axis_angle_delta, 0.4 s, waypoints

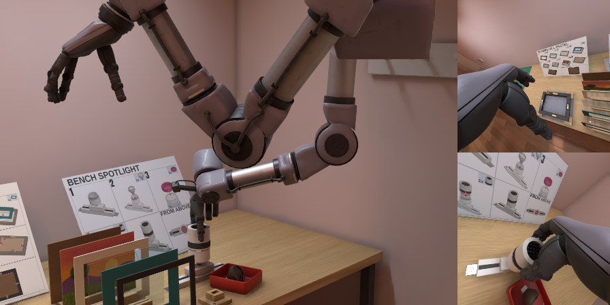R 390 -347 133, -1 0 -100, 28 -96 -1, 64, tips 15 7 125, 24 86 125, 5 86 125, -11 40 66, -27 37 59. L 511 93 533, 0 0 -100, -100 0 0, 96, tips 15 12 123, 26 -105 124, 5 -106 125, -16 -106 122, -40 -102 103. Base. Camera 119 1152 632, 12 -97 -19, -99 -13 -1

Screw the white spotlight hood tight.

right position: 0.0 0.0 0.0; rotation: 0.01 -0.01 1.00 48.6; gripper: 6.4; thumb: 0.0 0.0 0.0; index: 0.0 0.0 0.0; ring: 0.0 0.0 -0.1; little: 0.0 0.0 -0.1
left position: 0.0 0.0 0.0; rotation: 0.31 -0.93 -0.19 0.1
base: 0.0 0.0 0.0
